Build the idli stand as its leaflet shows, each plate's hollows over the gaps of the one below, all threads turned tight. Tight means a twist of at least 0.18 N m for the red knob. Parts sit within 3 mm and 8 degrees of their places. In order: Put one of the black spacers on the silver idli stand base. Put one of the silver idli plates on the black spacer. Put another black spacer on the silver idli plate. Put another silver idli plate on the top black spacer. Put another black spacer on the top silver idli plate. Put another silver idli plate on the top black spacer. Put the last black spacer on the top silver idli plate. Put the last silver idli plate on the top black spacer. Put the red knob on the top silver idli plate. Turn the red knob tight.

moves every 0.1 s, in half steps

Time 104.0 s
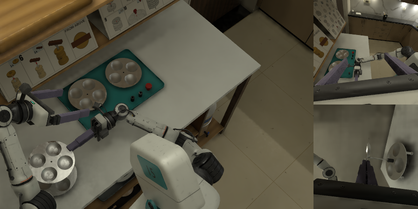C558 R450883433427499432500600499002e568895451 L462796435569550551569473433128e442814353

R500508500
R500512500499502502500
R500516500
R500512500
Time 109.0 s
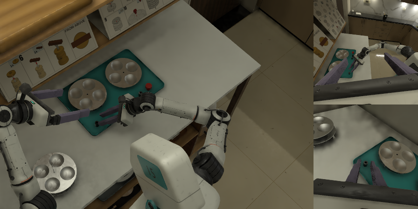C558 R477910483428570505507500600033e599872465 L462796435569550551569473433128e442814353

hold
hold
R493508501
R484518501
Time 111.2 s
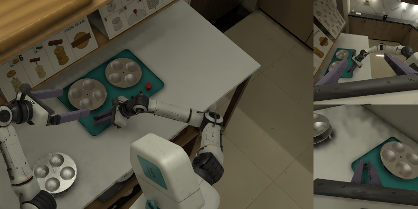C558 R471913483429570505507500600017e593876465 L462796435569550551569473433128e442814353

R481432472500494500500
R472434451500490500500
R462442435500486500500
R457448427500486500500
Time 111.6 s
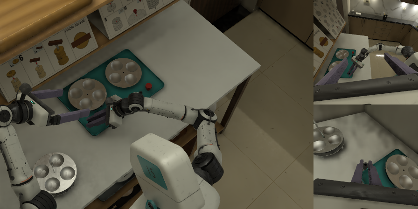C558 R464899471428570499498500600017e586874467 L462796435569550551569473433128e442814353

R455448426500484500500
R456450425500484500500
R456452425497484501500
R456452425497486501500
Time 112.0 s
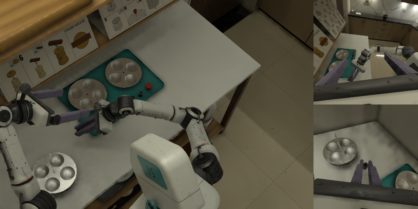C558 R454888455429570490487501599017e572873468 L462796435569550551569473433128e442814353

R455450426500486500500
R456450425500484500500
R456452425500484500500
R454460424500486500500
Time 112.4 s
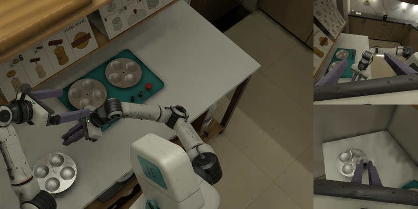C558 R444878438431570482476500597017e555870467 L462796435569550551569473433128e442814353

R454468421500486500500
R454488424500486500500
R460506431499488502500
R471518448499492502500
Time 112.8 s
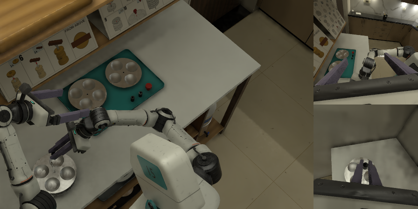C558 R435876422433570476466500594017e541867462 L462796435569550551569473433128e442814353

R483520468
R492512485
R497504496
hold
hold
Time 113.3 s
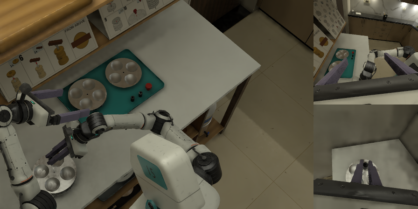C558 R433878419433570475466500594017e539869460 L462796435569550551569473433128e442814353

R500504500
R500510500
R500514500
R502518501
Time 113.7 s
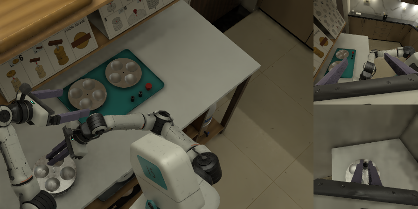C558 R433880419433570475466500594017e540870460 L462796435569550551569473433128e442814353

R502528501
R500538500
R499548502
R499556502
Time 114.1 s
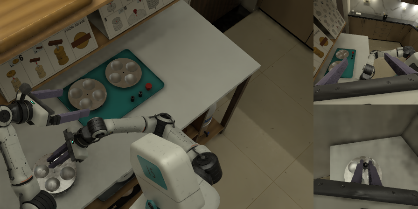C558 R433888419433570475466500594017e542874459 L462796435569550551569473433128e442814353

R500560500
R500558500
R500550500
R500542500500500500515
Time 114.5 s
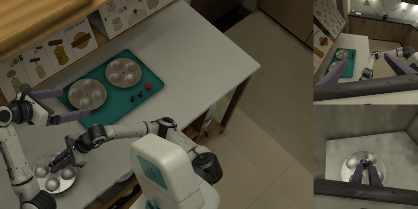C558 R433901419433570475466500594017e546879458 L462796435569550551569473433128e442814353

R502524501
hold
hold
hold
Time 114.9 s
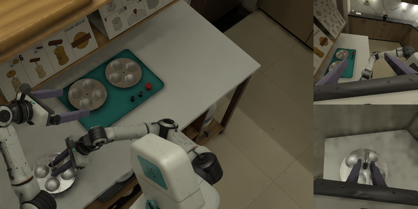C558 R434904419433570475466500594032e547881457 L462796435569550551569473433128e442814353

hold
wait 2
R508494502
R517488507e512500504
R527480510e518498509
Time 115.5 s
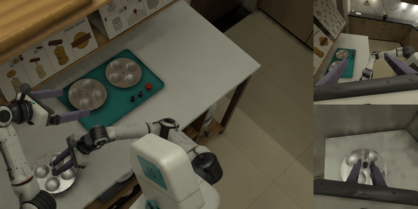C558 R435903420433570475466500594032e548880458 L462796435569550551569473433128e442814353

R531476510e522494514
R528478511e519494512
R520484509
R512494504
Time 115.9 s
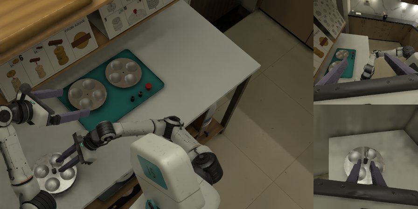C558 R441898422433570475466500594032e553880460 L462796435569550551569473433128e442814353

hold
hold
hold
R498500499500498500500
R498496495497498501500
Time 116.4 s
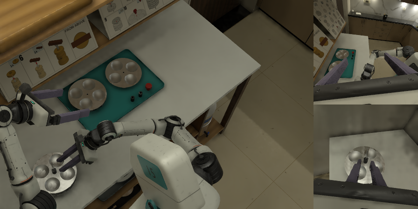C558 R442898422433570475465500594032e553879460 L462796435569550551569473433128e442814353

R499490486494496503500
R498484474489492508500e507498504
R496478464485490510500e509496505
R496468460481488515500e512500504
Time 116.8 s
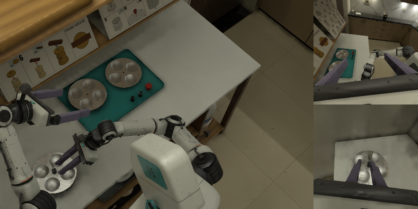C558 R441894417431564466460506592032e554879461 L462796435569550551569473433128e442814353

R498458453475488516500e513502505
R496444452469488520500e515502506
R496432452465488524500e518500505
R497420462461492527500e522502505
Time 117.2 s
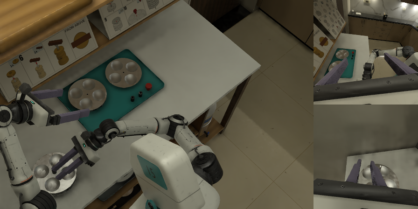C558 R440882407427544448450519585032e557879462 L462796435569550551569473433128e442814353

R498408474458498528500e522502505
R497400489455502528500e524502506
R494394511451508528500e525502504
R494394537448516529500e527500505
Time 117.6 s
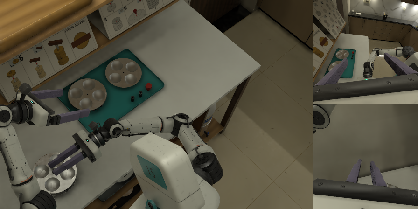C558 R439861404420508440446535576032e562879463 L462796435569550551569473433128e442814353

R490400565447524526500e529502504
R489414594447532519500e528502503
R487434618446538512500e528502503
R490462639447544506500e528502503
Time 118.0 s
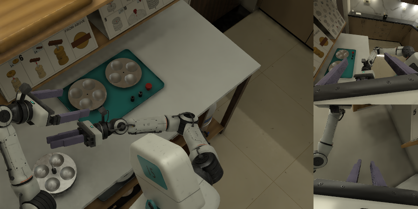C558 R437842424410475464457557569032e568879465 L462796435569550551569473433128e442814353

R494488657448550500500
R498508678447556492500e524500501
R511518689445558489500e518500500
R524532689444556486500e512498502
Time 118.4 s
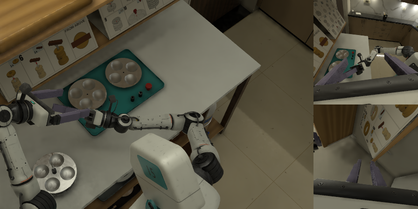C558 R437842462404474513485583553032e574878466 L462796435569550551569473433128e442814353

R537552678444554482500e511498501
R548574657444550477500e509498500
R557588628446544474500e506498501
R561598598450538471500e506498501
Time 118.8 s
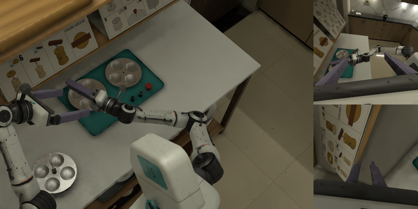C558 R447857496415504552514598515032e577877466 L462796435569550551569473433128e442814353

R565600570453532468500e506498501
R567598545456528468500e504498502
R565592523458522469500e504498502
R562580508461516470500e504496502
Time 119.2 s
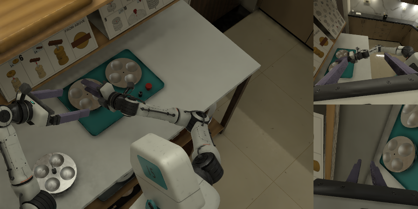C558 R462878507432542560536591478032e578877466 L462796435569550551569473433128e442814353

R556570496467510473500e504496502
R549558488472506476500e504498502
R541546486476504481500e502498501
R534534487482504483500e500498500
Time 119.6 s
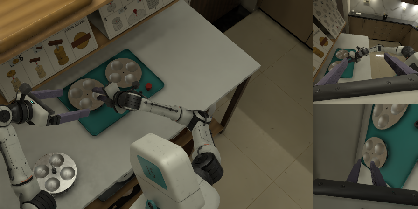C558 R473892505445566551549576457032e580876467 L462796435569550551569473433128e442814353

R527524487484502487500e499496502
R516514491490500493500e499498502
R506506497496500495500
R501502498
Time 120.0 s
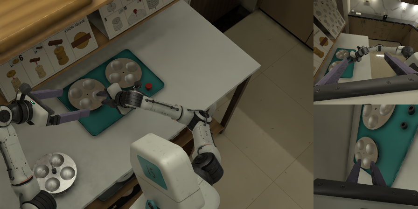C558 R477895503450573546554568450032e580876467 L462796435569550551569473433128e442814353

hold
hold
R500516500500502500484
R498532499500506500500
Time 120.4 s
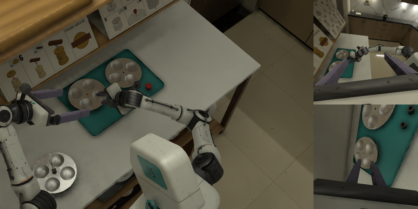C558 R477897503450573546554568450032e580877467 L462796435569550551569473433128e442814353

R497550496500508500500
R496560498502510501500
R496554498502510501500
R499538497500506500500
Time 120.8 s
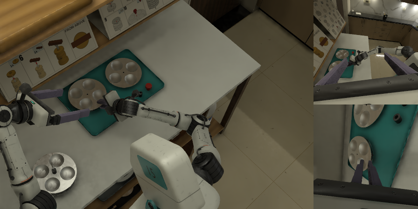C558 R476908502453573550550568447016e579882464 L462796435569550551569473433128e442814353

R501518498500504500500
hold
R500500500
hold
R499502502
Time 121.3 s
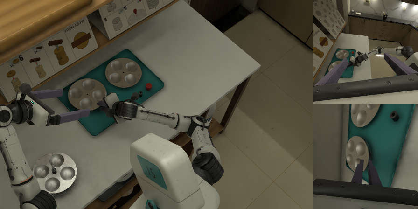C558 R476911502454573551549568446016e579883463 L462796435569550551569473433128e442814353

R495510504
R493520505
R494526508
R493524510498498499500
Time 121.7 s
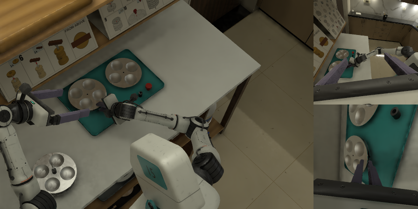C558 R475915504454573551549568446016e579884462 L462796435569550551569473433128e442814353

R485514515
R480504521500500500500
R479500523
R482500522502500501500
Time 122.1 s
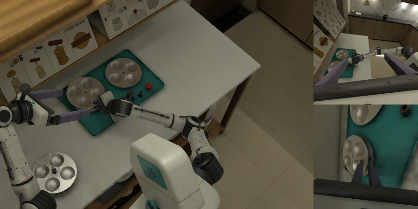C558 R471916508454573550550568446016e575883462 L462796435569550551569473433128e442814353

R484502517510500510500
R490506510518500517500
R494510508522500518500
R492506507521500520500
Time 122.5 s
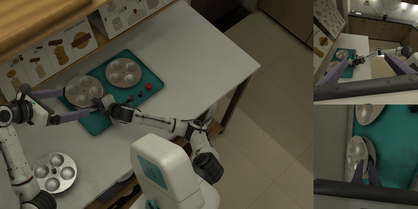C558 R469918511446560559541580456016e578887460 L462796435569550551569473433128e442814353

R492492507517500516500
R493474510514500512500
R490466510515500515500
R491466509518500517500
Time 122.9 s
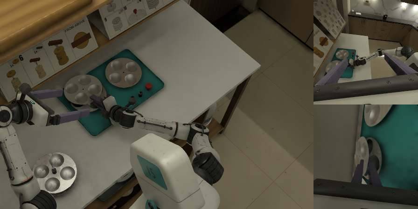C558 R467913513440546565531589466016e581889457 L462796435569550551569473433128e442814353

R491464509520500517500
R492464511520500517500
R494478506512500511500
hold
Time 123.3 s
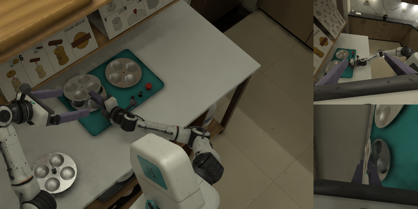C558 R465907514436533570522594476016e582892455 L462796435569550551569473433128e442814353

hold
R500500500500500500484
hold
hold
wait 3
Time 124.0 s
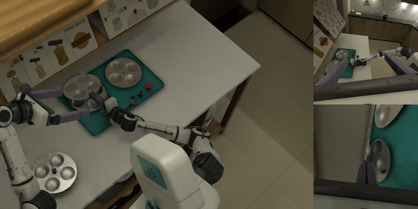C558 R465907514436533570522594476002e582892455 L462796435569550551569473433128e442814353

hold
hold
R500486500506500506500
R500472500512500511500
R500456500518500517500
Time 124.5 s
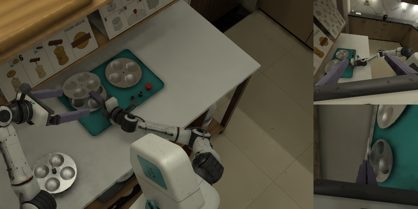C558 R465904514435527571519596480002e583893454 L462796435569550551569473433128e442814353

R501444494523498521500
R500436475524494524500
R498438453522490523500
R495452425515482515500
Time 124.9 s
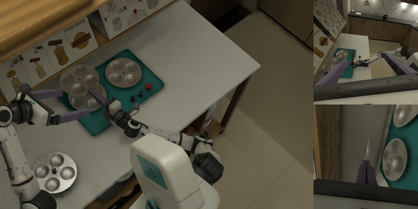C558 R465891509430505571503600497002e586898448 L462796435569550551569473433128e442814353

R493468401508476506500
R493476390504472502500
R490480386501472503500
R487480387499472502500
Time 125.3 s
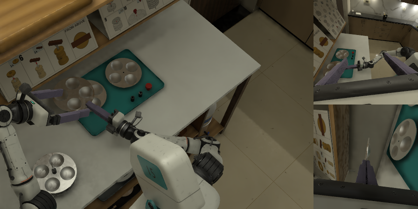C558 R464885485417500556500600500002e594897446 L462796435570550551569473433128e442814353

R487480387500472500500
R487478389502470501500
R487480389502470501500
R486480386500470500500
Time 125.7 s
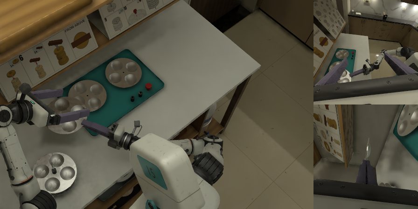C558 R461881460407500536500600500002e596895448 L462796435569550551569473433128e442814353

R486482386500470500500
R483488387499470502500
R482496389499472502500
R484504394502474501500
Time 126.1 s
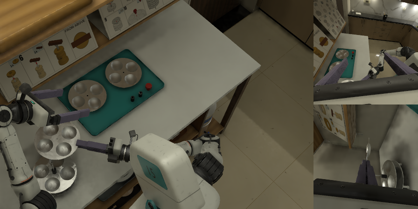C558 R457879435401501515501600500002e593896449 L462796435569550551569473433128e442814353

R486510407502478501500
R491518432499486502500
R493522458
R497514480500498500500
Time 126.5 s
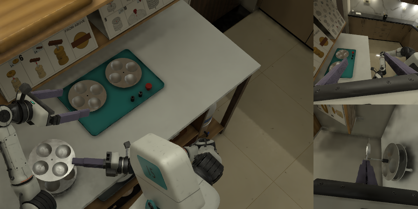C558 R455882420400500504500600500002e590900445 L462796435569550551569473433128e442814353

R499504493
R500500500
hold
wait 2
R501498503499500502500
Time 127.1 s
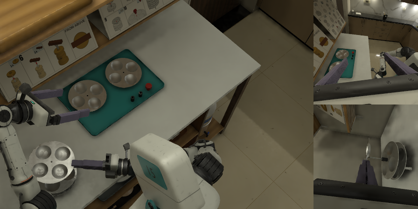C558 R455883419400501504501600500002e590900445 L462796435569550551569473433128e442814353

R501500503500500504500
R500504500
R500508500
R500512500
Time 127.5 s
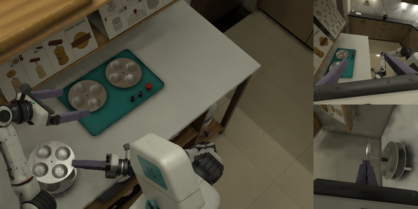C558 R455884419400499504499600500002e591901443 L462796435569550551569473433128e442814353

R501514498
R501510498
R500504500
hold
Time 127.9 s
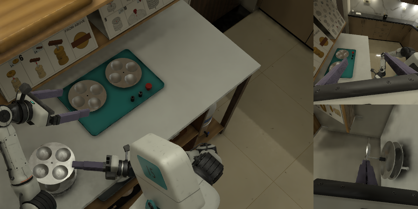C558 R455886419400499504499600500002e592902441 L462796435569550551569473433128e442814353

hold
R500516500500500500500
R500534500499500497500
R500548500
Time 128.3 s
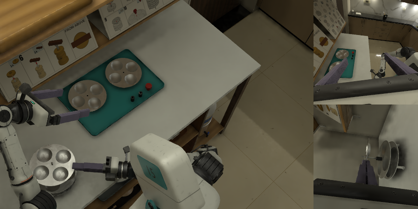C558 R455891419400500504500600500002e593903440 L462796435569550551569473433128e442814353

R500554500499500497500
R500550500
R500540500499500497521
R500522500
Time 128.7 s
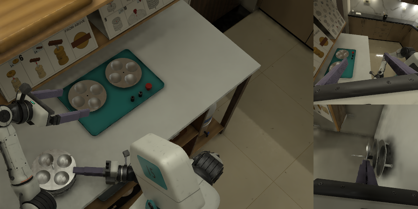C558 R455901419400503504503600499002e595905434 L462796435569550551569473433128e442814353

R500506500
hold
hold
hold
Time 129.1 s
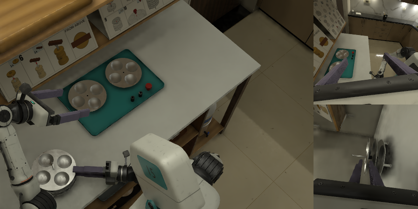C558 R455902419400502504502600499023e595906433 L462796435569550551569473433128e442814353

R516500499
R535498498
R544484498
R546470502503500499509
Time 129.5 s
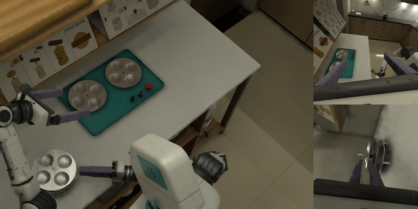C558 R462899419400503504502600499023e602904433 L462796435569550551569473433128e442814353

R546466524512496495500
R543472548522490493500
R539484564527486492500
R536498569530484491500
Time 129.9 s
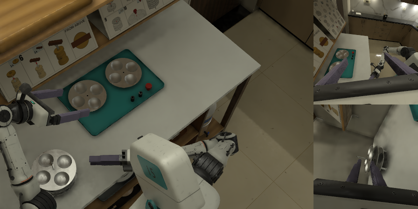C558 R472894430400508496508598517032e611888448 L462796435569550551569473433128e442814353

R537502572532484492500
R537504572531484489500
R537504572531486489500
R536504573532486492500
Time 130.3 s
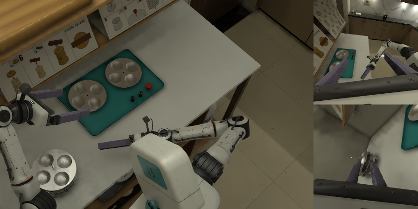C558 R480895445402518488512591541032e618868457 L462796435569550551569473433128e442814353

R537506572531484489500
R539504572531484489500
R539504572532486492500
R537506572530486491500
